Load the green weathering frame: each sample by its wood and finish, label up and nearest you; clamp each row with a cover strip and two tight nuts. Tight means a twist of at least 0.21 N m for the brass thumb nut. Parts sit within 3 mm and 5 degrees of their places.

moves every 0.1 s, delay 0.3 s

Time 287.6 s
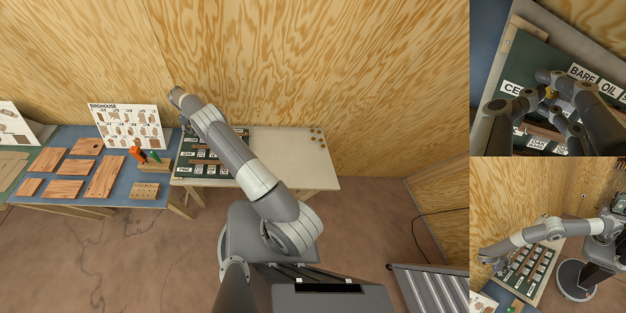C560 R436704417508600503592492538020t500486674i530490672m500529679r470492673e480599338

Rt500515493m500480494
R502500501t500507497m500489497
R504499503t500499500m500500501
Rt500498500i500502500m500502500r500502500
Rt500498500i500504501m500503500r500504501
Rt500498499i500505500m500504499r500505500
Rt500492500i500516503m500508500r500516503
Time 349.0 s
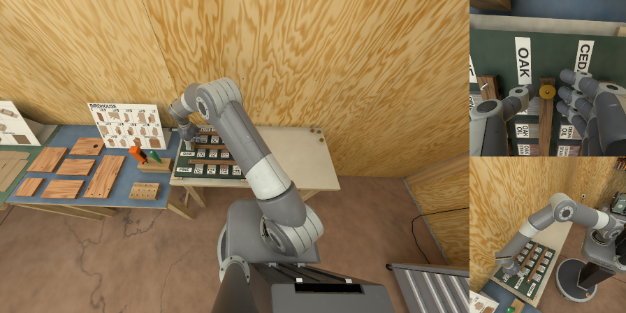C560 R436703391500600500505500600035t500469676i530528678m500528678r470528678e491573334

R482499509
R468500503
R464500500t500504500
R469501494t500507499
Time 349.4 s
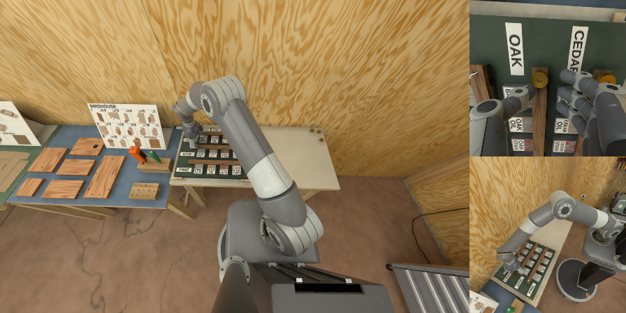C560 R437703395500600499505501600041t500464677i530528678m500528678r470528678e492575337

R476500486
R494499482t500502500
R514499483e510481497
R528499490
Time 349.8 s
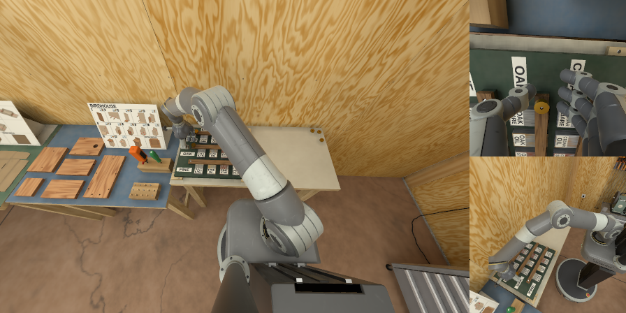C560 R426703392500600500505500600035t500470676i530528678m500528678r470528678e485580334

R535500495t500499500
R535500496r500493498
R536501498m500494499
R531500504m500492499r500499500
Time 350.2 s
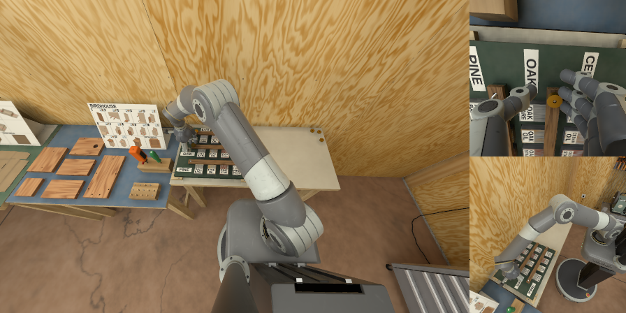C560 R437703387500600501505499600041t500470676i530528678m500535679r470529679e490572333

R525500510m500497499
R505500516i500494498
R484500519i500498499
R472501506m500501500
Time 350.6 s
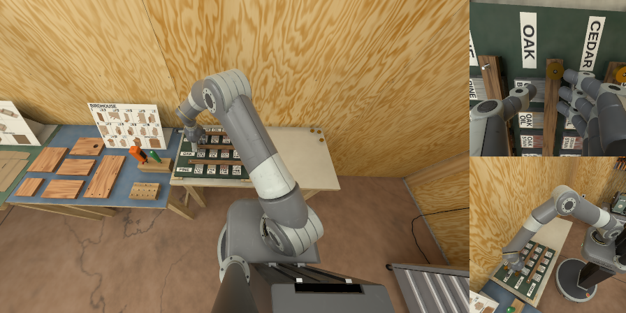C560 R448703389500600501505500600035t500469676i530530679m500527678r470528678e497567335

R471501492
R482499490
hold
hold
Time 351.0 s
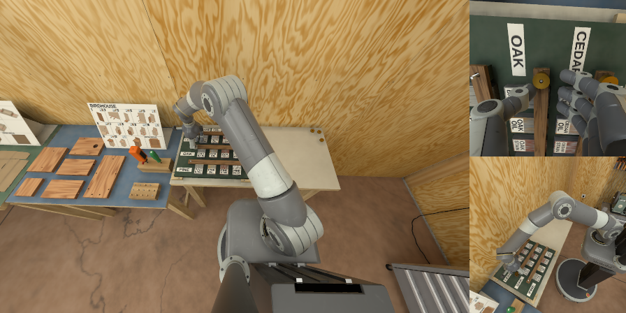C560 R438703392500600500505500600035t500469676i530528678m500528678r470528678e492573335

hold
R500499499500493500500
R500499499500486500500
R500500500500476500500
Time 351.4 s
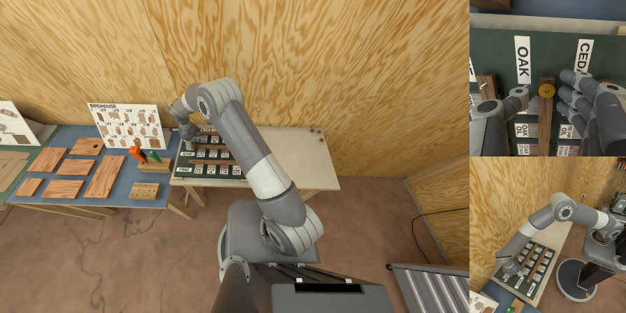C560 R437703391500600500504500600035t500469676i530528678m500528678r470528678e491573335

R500500500500467500500
R501501500502463501500
R502501499504464502500
R502501498505471503500
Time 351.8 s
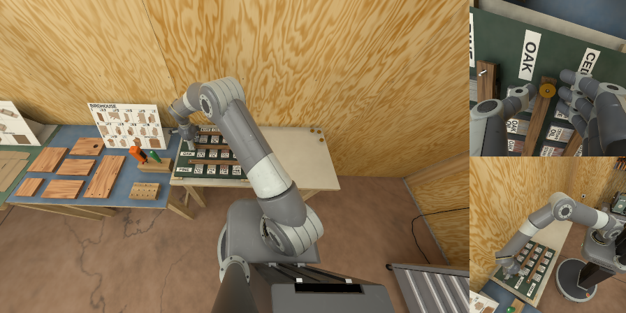C560 R437703391500600501463499593035t500469676i530528678m500528678r470528678e494574337

R502501498504480504500
R501501499502490502500
hold
hold
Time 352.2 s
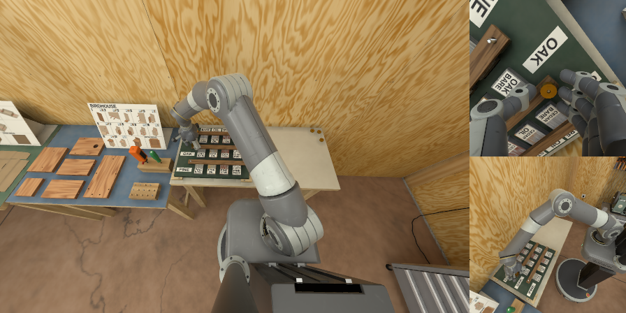C560 R437704391495600506432492573035t500469676i530528678m500528678r470528678e499571338

hold
Rt500505500i500497501m500497501r500495500
Rt500506500i500496501m500496501
Ri500495500m500495500r500495500
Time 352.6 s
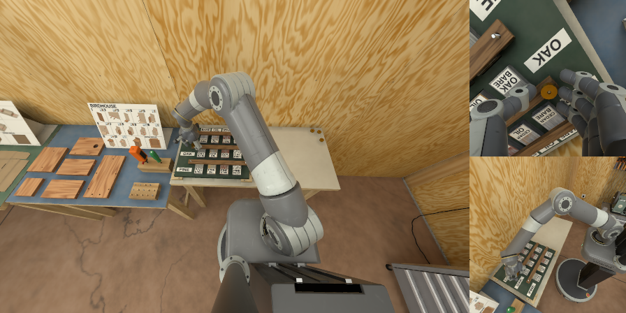C560 R437704391494600506430492571035t500469676i530528678m500528678r470528678e499571338

Rt500506500i500494500m500494500r500494500
Rt500501500i500494500m500499500r500495500
Ri500494500r500494500
Ri500494500m500499499r500494500
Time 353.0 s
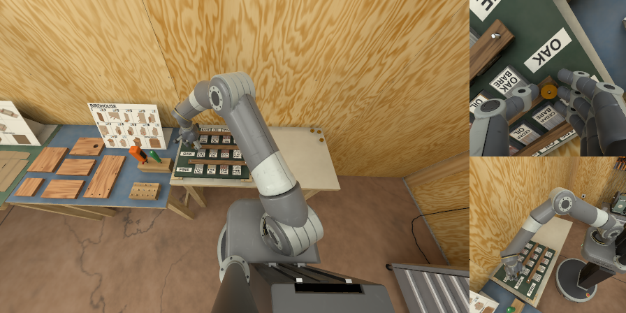C560 R437704391494600506430492571028t500474677i530522678m500525679r470521678e499571338

Ri500494500r500494500
Ri500494499r500494499
Ri500494499r500494499
Ri500494500r500495500
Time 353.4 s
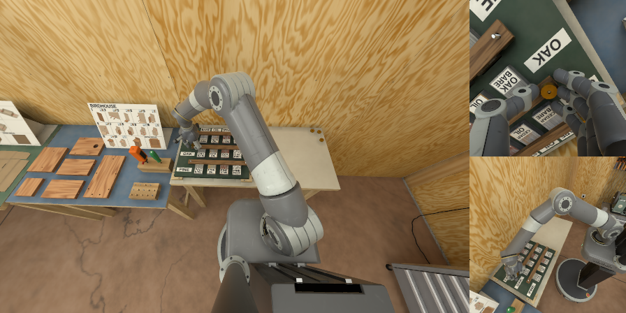C560 R437704391494600506430492571028t500474676i530516679m500525679r470515678e499571338

Rr500496500
Rt500502499i500499500r500499500
Rt500508498i500499499m500495499r500499499
Rt500517494i500495497m500491497r500495497
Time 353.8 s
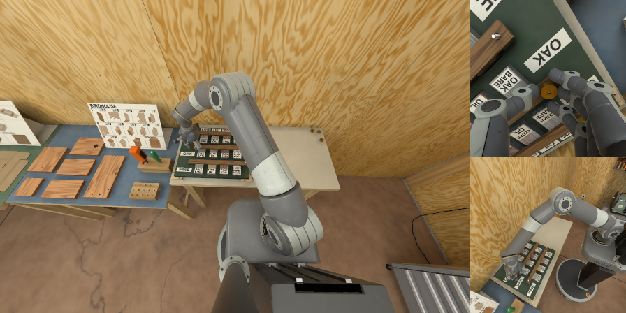C560 R437704391494600506430492571028t500474676i530509678m500525679r470509678e499571338

Rt500525490i500490495m500486495r500490495
Rt500526489i500490495m500485495r500490496
hold
R500499503501501501500t500521490
R500499503501506501500
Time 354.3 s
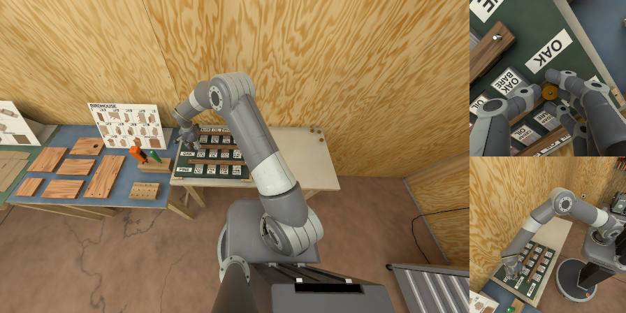C560 R437704390495600505431492572022t500480675i530500673m500526678r470500673e499571338

R500499503501511500500t500522490i500498500m500482495r500498500
R499499503501517500500
R499499503501521500500m500481494
R499499503501522500500i500499500m500480494
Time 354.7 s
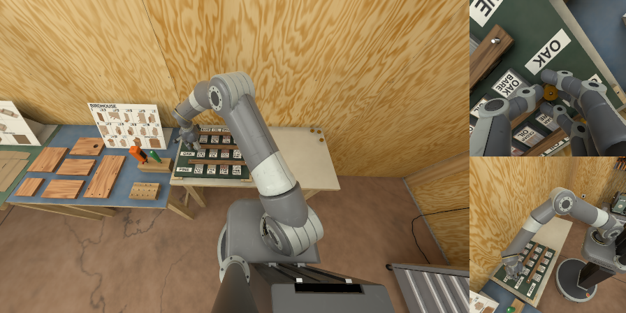C560 R437704390495600506438492578021t500482674i530498672m500526679r470498673e498570337

R499499503501522500500i500499500
R499499503500521500500e493500495
R499499503500521500500
R499499504500521500500
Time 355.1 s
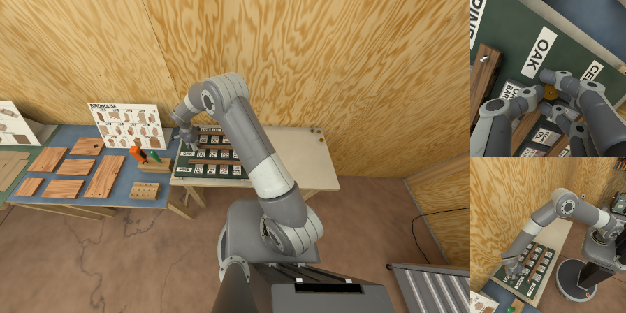C560 R437704390497600508470491595020t500483674i530496673m500526679r470496673e493569334

R500499504501520500500
R500499504501519500500
R500499504500519500500
R500499504500518500500
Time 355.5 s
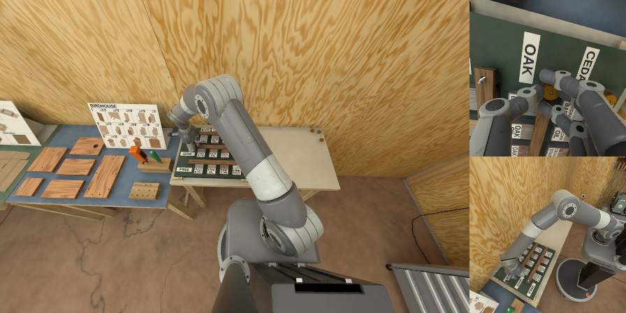C560 R437704390500600509499491600020t500483674i530496673m500527679r470496673e490570332

R501499504501517500500
R501499504501517500500
R501499504500517500500
R501499504500516500500
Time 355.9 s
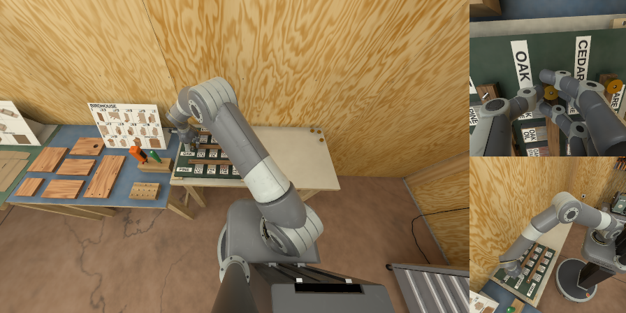C560 R436704390502600508522491597020t500483674i530496673m500527679r470496673e486570329

R502499504500515500500
R502499504500509500500
hold
hold
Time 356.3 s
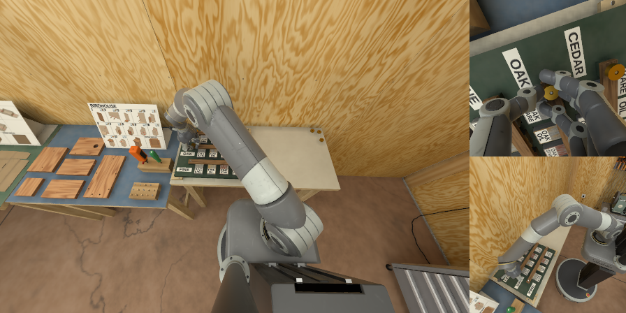C560 R436704390504600507545492589021t500483674i530496673m500527679r470496673e484571328

R502499503501507500500
R502499503501513500500
R503499503500516500500
R503499503500517500500
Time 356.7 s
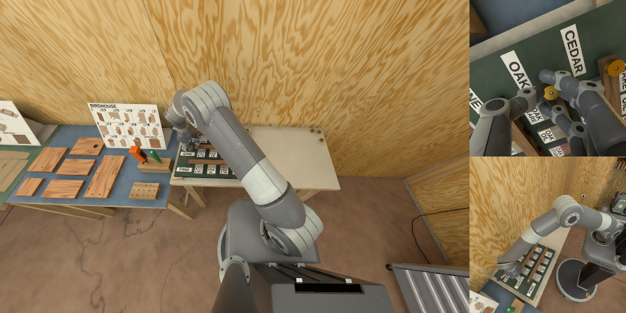C560 R436704390504600508548491587021t500483674i530496673m500527679r470496673e483572327

R503499503500518500500
R502499503500516500500t500520491m500478493
R503500503500511499500
Ri500499500m500477492r500499499
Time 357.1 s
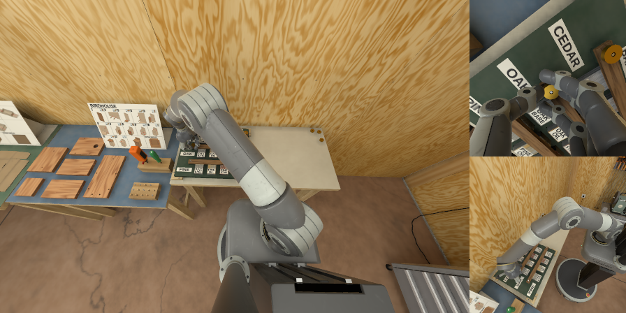C560 R436704390506600507569491572022t500483674i530496673m500528680r470496673e481573326

R503500503500501500500
hold
R503500503500501500500
R503500503500506500500
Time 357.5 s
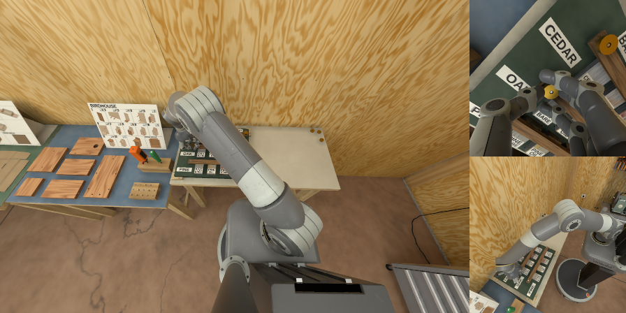C560 R436704390507600506574491567021t500483674i530495673m500527679r470496672e479573325

R503500503500512500500
R503500503500515500500
R503500503500516500500
R503500503500516500500
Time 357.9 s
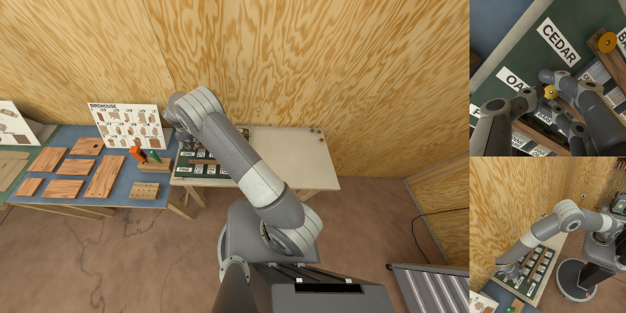C560 R436704390507600505581491558020t500483674i530495673m500526679r470495672e479574325

R503500503500515500500
R503500503500510500500
Re502501503
hold
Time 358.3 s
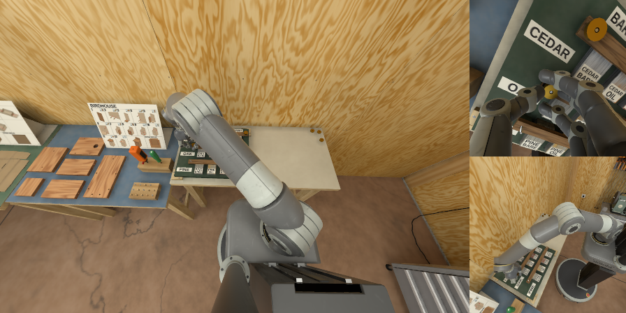C560 R435704390508600504591491541020t500483674i530495673m500526679r470495672e477575324

hold
R501500500500500500500
hold
hold
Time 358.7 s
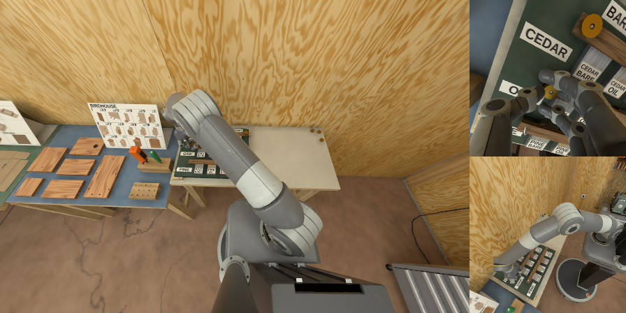C560 R435704390508600503592492538020t500484674i530495673m500526679r470495672e477576325

hold
R500500500500500500500
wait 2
Rt500518492m500476492
Rt500517493m500480494
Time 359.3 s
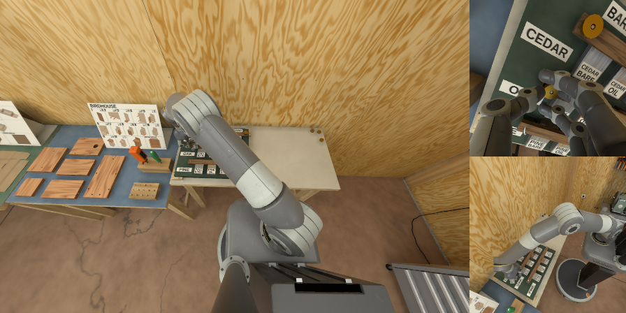C560 R435704390508600503591491539020t500485674i530495673m500527679r470495672e477576324

R502500501500501500500t500508497m500489497
R504500502500502500500t500499500m500499500
R504500502t500498500i500502500m500501500r500502500
Rt500498499i500503500m500503499r500503500
Rt500498499i500505500m500505499r500505500
Rt500492500i500517503m500508500r500517503
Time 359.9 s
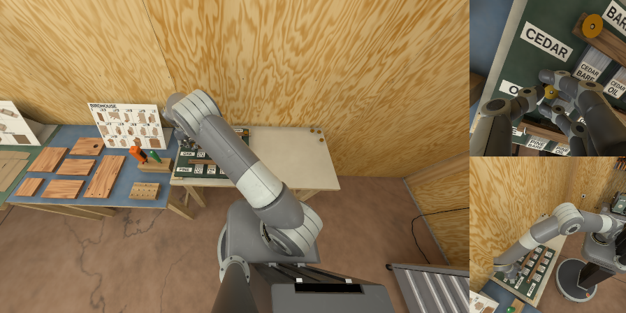C560 R435704390508600503592491538023t500482675i530495672m500528679r470496672e477576325

Rt500486501i500520504m500507500r500523505
Rt500485501i500520504m500502500r500524505
Rt500493501i500518503m500497499r500517503
Rt500500501m500494500r500510502
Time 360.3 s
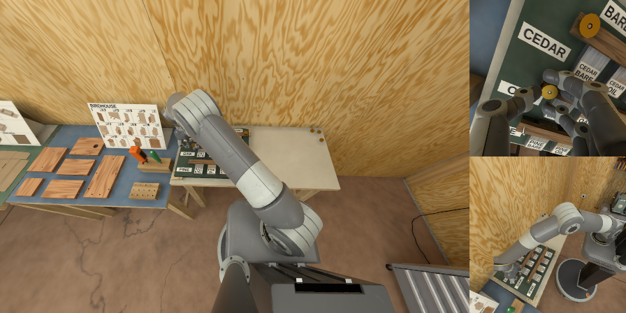C560 R436704391508600503592491538040t500472675i530512675m500535679r470514675e477576325

Ri500508501m500494499r500505501
R500499500t500503500
R500496500
R501491500m500499500r500501500
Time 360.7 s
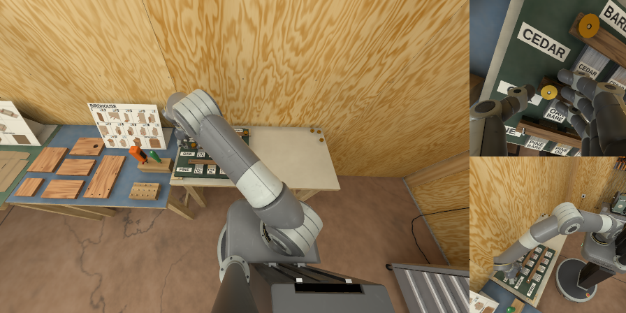C560 R436704391508600503592491538039t500468676i530526678m500531678r470526678e477576325

R507487500500498500500
R517485501499494500500
R531487503499489500500
R544491505499486500500
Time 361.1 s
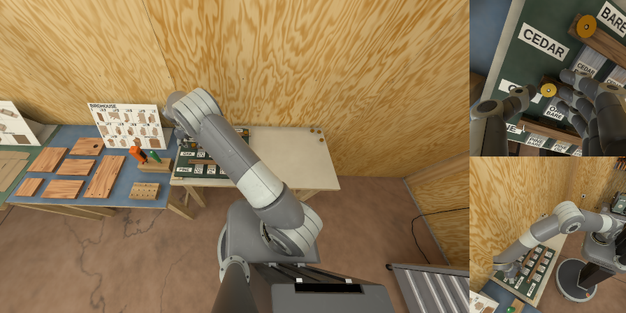C560 R438700391508600504591491540036t500469676i530527678m500529678r470528678e479573324

R551495505498486500500
R554498505498486500500
R555500505498485500500
R556500504498485500500
